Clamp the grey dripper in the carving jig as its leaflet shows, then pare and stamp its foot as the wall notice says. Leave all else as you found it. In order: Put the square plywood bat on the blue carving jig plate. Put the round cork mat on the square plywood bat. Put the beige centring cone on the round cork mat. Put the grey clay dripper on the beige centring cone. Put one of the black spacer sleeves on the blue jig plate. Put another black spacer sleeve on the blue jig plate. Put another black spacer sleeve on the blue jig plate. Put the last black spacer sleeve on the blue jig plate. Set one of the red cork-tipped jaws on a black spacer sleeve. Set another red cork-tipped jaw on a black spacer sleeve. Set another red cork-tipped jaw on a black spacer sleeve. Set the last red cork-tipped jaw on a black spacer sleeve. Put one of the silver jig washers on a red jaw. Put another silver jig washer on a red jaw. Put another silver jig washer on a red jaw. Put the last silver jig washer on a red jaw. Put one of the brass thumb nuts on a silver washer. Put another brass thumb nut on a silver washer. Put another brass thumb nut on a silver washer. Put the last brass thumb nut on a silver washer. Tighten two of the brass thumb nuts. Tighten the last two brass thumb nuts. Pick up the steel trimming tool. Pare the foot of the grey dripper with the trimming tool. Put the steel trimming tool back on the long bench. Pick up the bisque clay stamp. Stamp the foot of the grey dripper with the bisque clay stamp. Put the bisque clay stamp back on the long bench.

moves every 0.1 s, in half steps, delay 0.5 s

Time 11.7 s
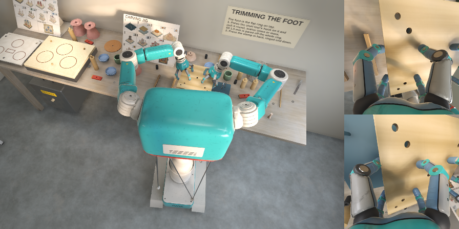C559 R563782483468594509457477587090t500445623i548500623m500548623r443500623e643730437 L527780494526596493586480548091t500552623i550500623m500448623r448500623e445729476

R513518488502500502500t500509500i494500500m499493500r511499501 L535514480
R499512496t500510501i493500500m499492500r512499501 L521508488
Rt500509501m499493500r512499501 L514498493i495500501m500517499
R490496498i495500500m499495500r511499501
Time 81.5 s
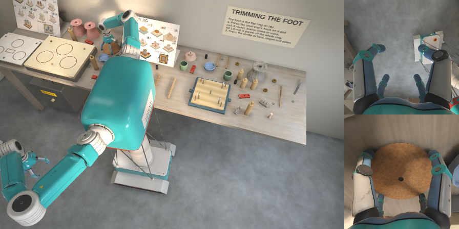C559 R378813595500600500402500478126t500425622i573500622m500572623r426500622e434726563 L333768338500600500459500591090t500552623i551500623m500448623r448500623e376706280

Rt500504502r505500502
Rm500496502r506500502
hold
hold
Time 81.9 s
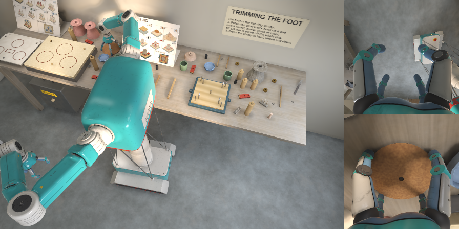C559 R378813595500600500403500478126t500425622i574500622m500573623r426500622e434726563 L333768338500600500459500591090t500552623i551500623m500448623r448500623e376706280

hold
hold
R502508500
R502516500
R502518500
R502520500
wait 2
R502472500
R501430494
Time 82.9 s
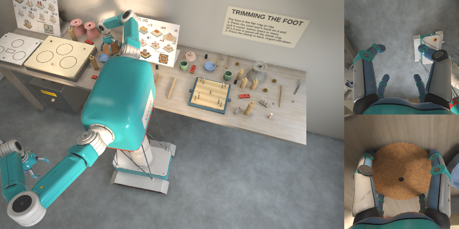C559 R378813595500600500402500478126t500425622i574500622m500573623r427500622e434726563 L333768338500600500459500591090t500552623i551500623m500448623r448500623e376706280

R488428461
R480458418e511460498
R472488398
R469506400
R473514413
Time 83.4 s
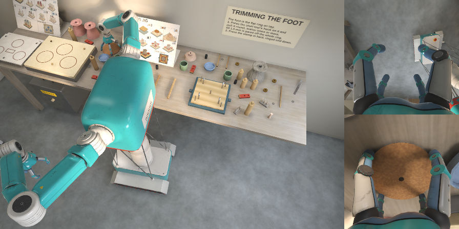C559 R378810595500600500403500478126t500426623i574500623m500573623r427500622e436723563 L333769339500600500459500591090t500552623i551500623m500448623r448500623e376706280

R479514433
R488512457
R495508476498500500500
R498502489
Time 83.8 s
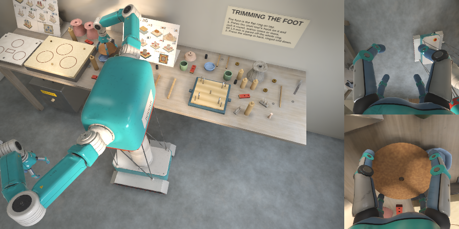C559 R373803578500600500403500478126t500426623i574500623m500573623r427500622e437718562 L333768338500600500459500591090t500552623i551500623m500448623r448500623e376706280

R501500496
hold
hold
R502502500
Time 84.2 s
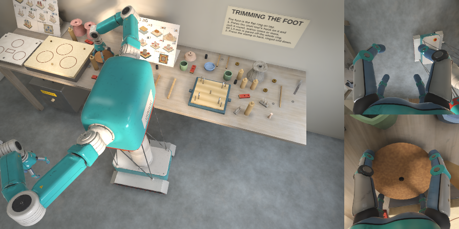C559 R369806565500600500402500478126t500426623i574500623m500573623r427500622e434720562 L333768338500600500459500591090t500552623i551500623m500448623r448500623e376706280

R502504500
R502506500
R502508500
R502508500
hold
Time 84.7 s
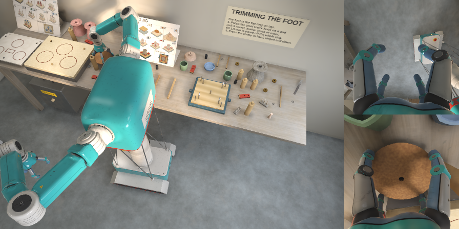C559 R369806565500600500403500478126t500426623i574500623m500573623r427500622e434720562 L333768338500600500459500591090t500552623i551500623m500448623r448500623e376706280

hold
hold
Rt500502501i497500501m500497501r503500501
Rt500499500i499500500m500499500r500500501
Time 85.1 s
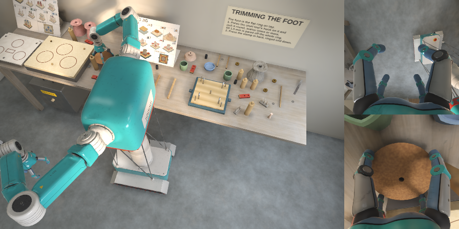C559 R369807565500600500403500478126t500425622i574500622m500573623r427500622e434721562 L333768338500600500459500591090t500552623i551500623m500448623r448500623e376706280

Rt500499499i501500499m500501499r498500500
Rt500498498i503500498m500503498r498500499
Rt500498498i503500498m500503498r498500498
Rr498500499
Ri501500500m500501500r497500498
Rr499500499
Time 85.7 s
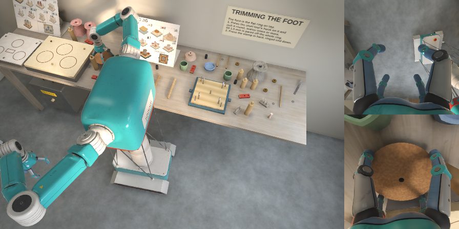C559 R369807565500600500403500478126t500424622i575500622m500574622r426500622e434721562 L333768338500600500459500591090t500552623i551500623m500448623r448500623e376706280

Rt500501501i499500501
hold
Rr500500501
hold
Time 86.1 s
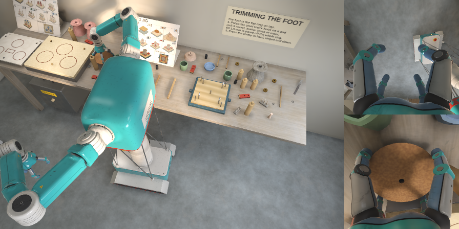C559 R369808565500600500403500478126t500422620i578500620m500577620r423500621e434721562 L333768338500600500459500591090t500552623i551500623m500448623r448500623e376706280

hold
Rt500505503i494500503m500495503r507500503
Rt500505502m500495502r509500502
Rt500505502i494500502m500494502r508500502
Rt500502500r503500502
Rt500505502i489500504m500490504r508500504
Rt500509503i485500505m500485505r514500505
Rm500486505r515500505
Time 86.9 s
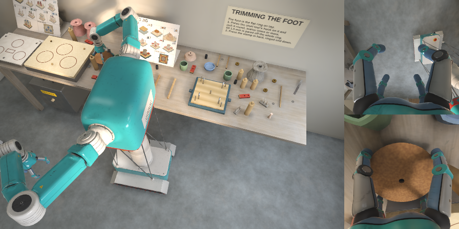C559 R369808565500600500403500478126t500424622i576500622m500576622r424500622e434721562 L333768338500600500459500591090t500552623i551500623m500448623r448500623e376706280

hold
hold
hold
R500488500
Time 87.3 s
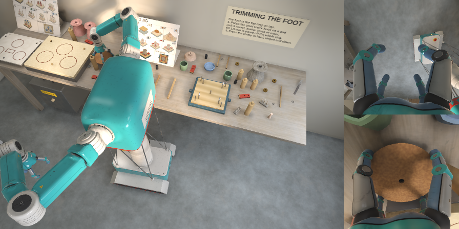C559 R369808565500600500403500478126t500426622i574500622m500573622r426500622e434721562 L333768338500600500459500591090t500552623i551500623m500448623r448500623e376706280

R500476500
R500456500
R502436500
R502406500
R500386498
R497378485
R494384468
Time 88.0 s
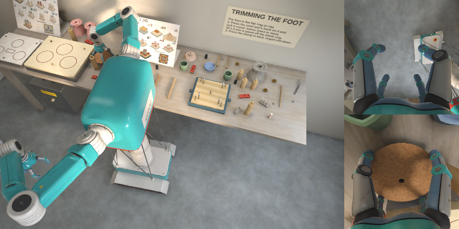C559 R369806565500600500402500478126t500426622i574500622m500573623r426500623e434720562 L333768338500600500459500591090t500552623i551500623m500448623r448500623e376706280

R485420432
R476458397
R471482382500500500500e453516501
R472488388e447518500
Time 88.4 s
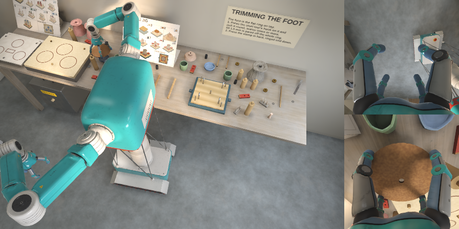C559 R369788565500600500403500478126t500426622i574500622m500573623r426500623e438712562 L333768338500600500459500591090t500552623i551500623m500448623r448500623e376706280

R479492412e453518499
R488494438e464510497
R494496468e480506498
hold
